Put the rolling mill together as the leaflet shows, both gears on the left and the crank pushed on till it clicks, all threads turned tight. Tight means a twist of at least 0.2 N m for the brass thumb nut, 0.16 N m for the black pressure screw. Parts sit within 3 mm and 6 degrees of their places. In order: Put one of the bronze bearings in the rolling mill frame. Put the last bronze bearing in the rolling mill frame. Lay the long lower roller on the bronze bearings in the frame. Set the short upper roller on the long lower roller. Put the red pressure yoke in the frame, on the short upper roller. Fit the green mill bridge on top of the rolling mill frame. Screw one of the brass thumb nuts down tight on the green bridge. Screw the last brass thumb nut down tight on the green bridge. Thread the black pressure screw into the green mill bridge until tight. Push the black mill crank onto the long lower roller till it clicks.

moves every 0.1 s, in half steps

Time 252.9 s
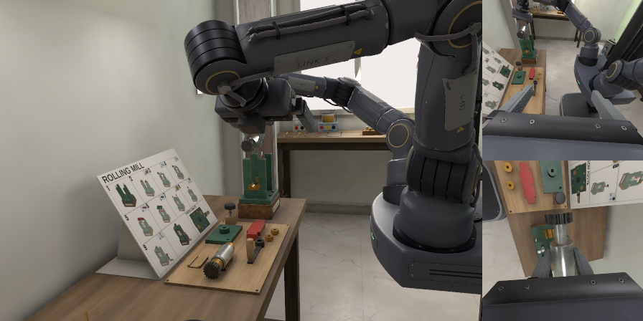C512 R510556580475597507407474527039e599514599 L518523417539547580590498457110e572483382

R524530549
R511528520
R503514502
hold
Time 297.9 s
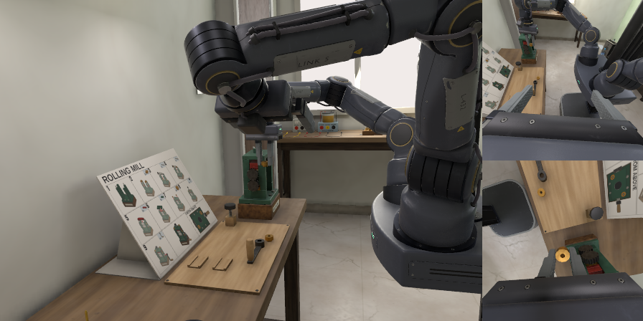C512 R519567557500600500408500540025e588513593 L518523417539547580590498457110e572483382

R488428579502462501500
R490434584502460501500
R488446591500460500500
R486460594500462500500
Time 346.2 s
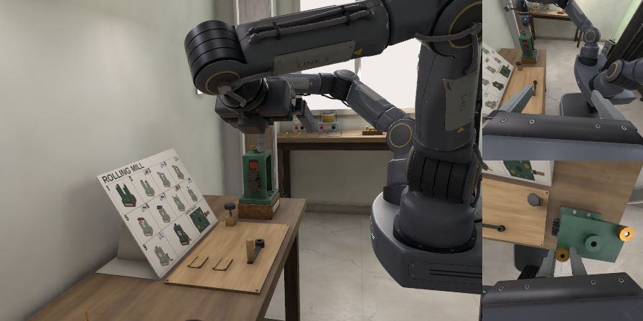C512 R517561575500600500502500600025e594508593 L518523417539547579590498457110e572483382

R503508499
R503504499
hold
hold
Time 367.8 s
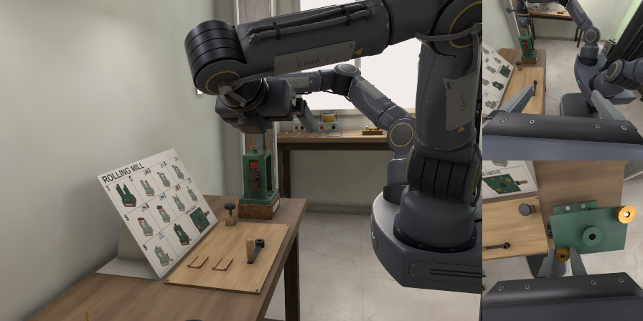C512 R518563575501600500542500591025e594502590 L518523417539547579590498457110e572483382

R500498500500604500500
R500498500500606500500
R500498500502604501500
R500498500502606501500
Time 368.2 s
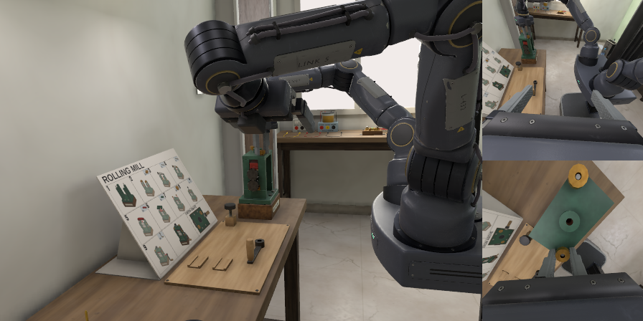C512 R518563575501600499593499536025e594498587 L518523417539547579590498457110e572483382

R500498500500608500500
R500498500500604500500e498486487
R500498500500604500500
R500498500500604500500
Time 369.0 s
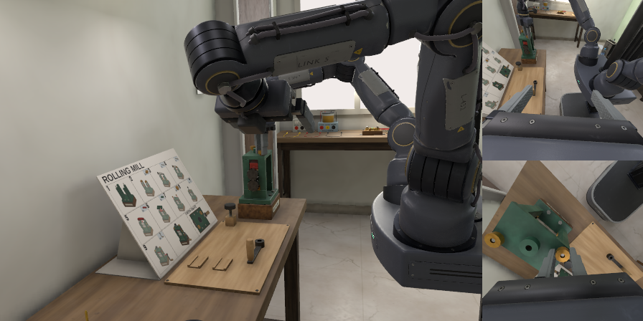C512 R517563575500600499549499413025e595491581 L518523417539547579590498457110e572483382

hold
R502498501500500500510
R502498501500500500508
hold
hold
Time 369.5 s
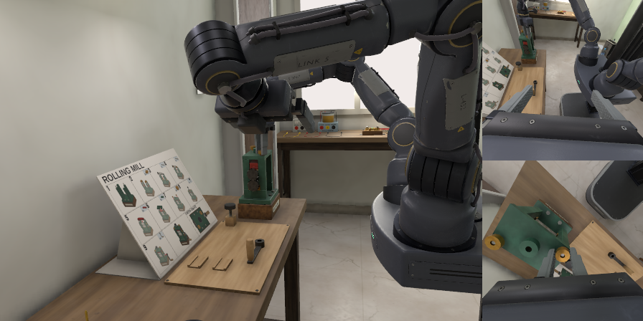C512 R517563575500600499548500412033e595491581 L518523417539547580590498457110e572483382

hold
R503500499
hold
R503500499500472500500
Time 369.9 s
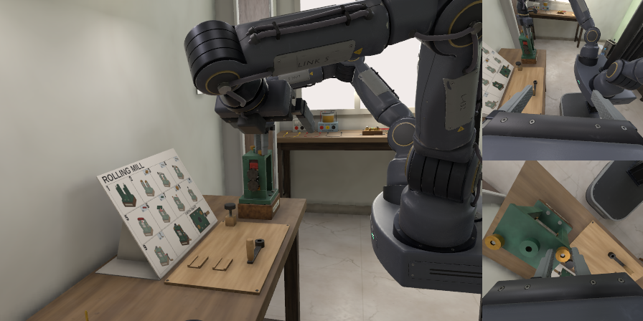C512 R517563575500600499550499413033e595491581 L518523417539547580590498457110e572483382

R503498499500430500500e498518515
R502498501500404500500
R502500501500396500500
R503500499500394500500
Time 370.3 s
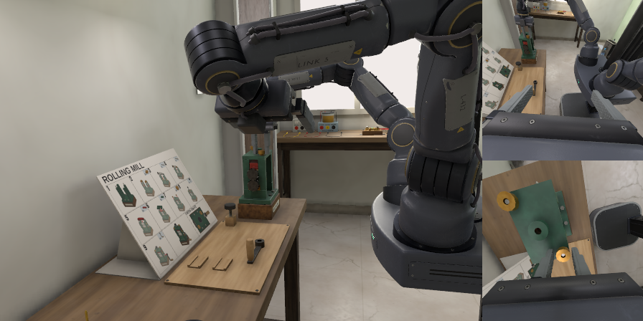C512 R517563575500600499594499465033e595494584 L518523417539547579590498457110e572483382

R503500499500394500500
R503498502502394501500
R503498502502394501500e499522518
R503500499500392500500
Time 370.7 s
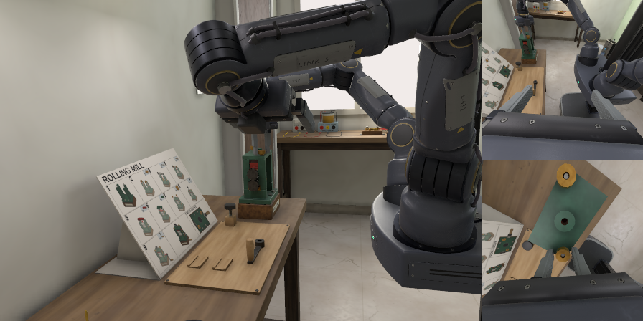C512 R518563575501600500591499542033e595498587 L518523417539547580590498457110e572483382

R502500501500392500500
R500498500499394502500
R503498499500396500500
R503500499500392500500e495524516
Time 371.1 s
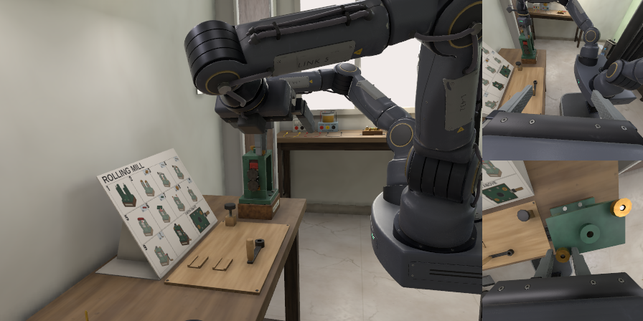C512 R517563575500600500533500594033e594502590 L518523417539547580590498457110e572483382

R503500499500394500500
R502500501500398500500
R502498501499394502500
R502498501499394502500e496526514
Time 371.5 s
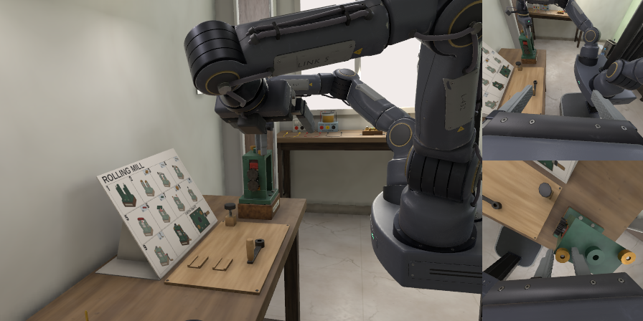C512 R517563575500600500458500591033e594507593 L518523417539547580590498457110e572483382

R503498499500394500500
R503500499502394501500
R502498501502394501500
R502500501500394500500
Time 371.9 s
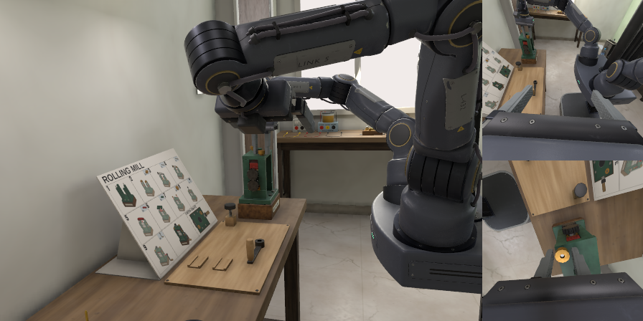C512 R517563575499600500406499534033e593511595 L518523417539547580590498457110e572483382

R501498498500394500500e492528509
R503500499500396500500
R503500499500394500500
R502498501500420500500
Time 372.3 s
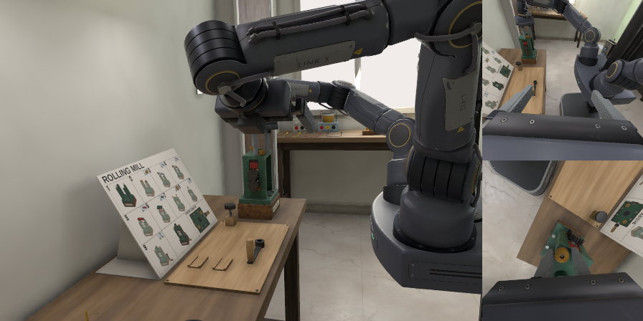C512 R517563575499600500408499460033e592516597 L518523417539547579590498457110e572483382

R502498501500464500500
R503498499500492500500
R503498499500500500489
hold
hold
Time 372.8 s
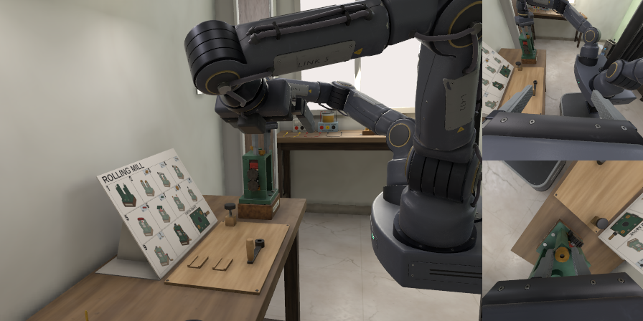C512 R517563575499600500412499452033e592517597 L518523417539547579590498457110e572483382

hold
hold
R500500500500528500500
R500500500500570500495
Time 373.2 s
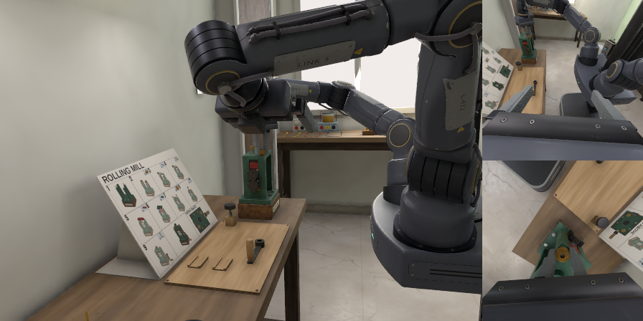C512 R518563575500600500409500459025e592516597 L518523417539547579590498457110e572483382

R500500500500596500500e503486495
R500500500500604500500
R500500500500608500500
R500500500500608500500
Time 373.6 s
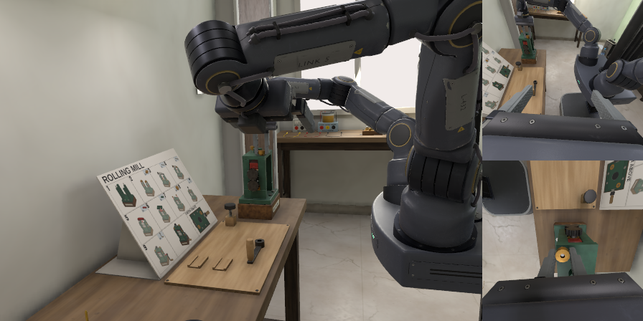C512 R518563575500600500405500531025e593512596 L518523417539547579590498457110e572483382

R500500500500608500500e502484492
R500500500502608501500
R500500500502606501500
R500500500500606500500
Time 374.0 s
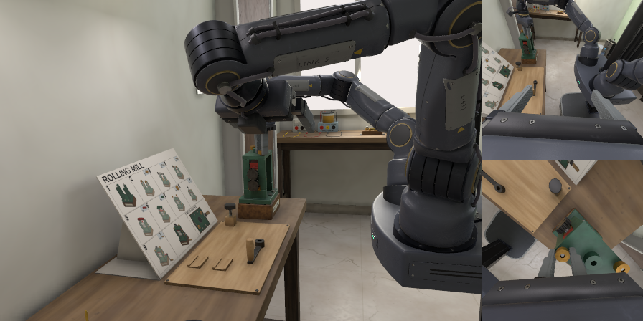C512 R518563575500600500455500589025e594508593 L518523417539547579590498457110e572483382

R500500500500606500500e501484491
R500500500500606500500
R500500500500608500500
R500500500502608501500
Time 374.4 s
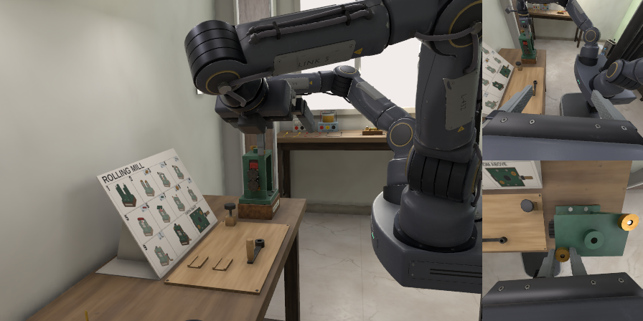C512 R518563575501600500531500595025e594504591 L518523417539547579590498457110e572483382

R500500500502608501500
R500500500500608500500e501484487
R500500500500608500500
R500500500500606500500
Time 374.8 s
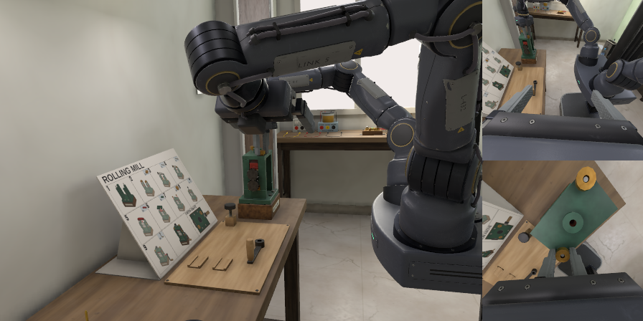C512 R518563575501600499590500544025e594499588 L518523417539547580590498458110e572483382

R500500500500606500500
R500500500500608500500
R500500500500606500500e498486487
R500500500500608500500
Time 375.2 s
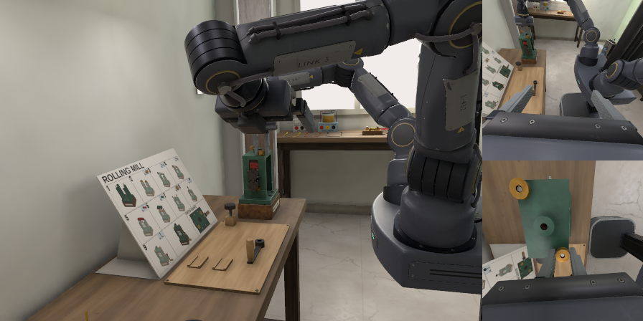C512 R518563575500600499595500469025e595495585 L518523417539547579590498457110e572483382

R500500500500608500500
R500500500500606500500
R500500500500578500500
R500500500500538500500
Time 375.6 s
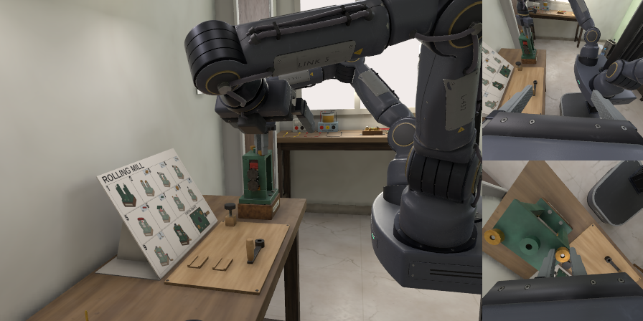C512 R518563575500600499552499414025e595491581 L518523417539547579590498457110e572483382

hold
hold
R502498501
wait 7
R502498501500500500510
R502498501500500500508
